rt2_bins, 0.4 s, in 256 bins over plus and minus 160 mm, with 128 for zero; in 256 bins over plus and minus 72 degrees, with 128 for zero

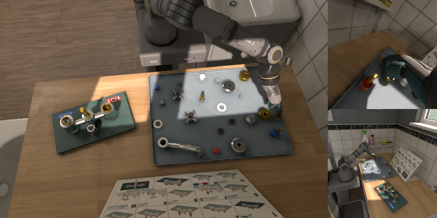R 429 391 872, -5 21 -98, 100 6 -3, 0, tips 28 66 80, 24 92 102, 5 33 54. Base. Camera 747 -16 1600, -42 0 -91, 7 100 -3

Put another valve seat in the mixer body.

0 143 127 131 103 133 133 255 128 128 128 128 128 128 128 128 128 128 128 128
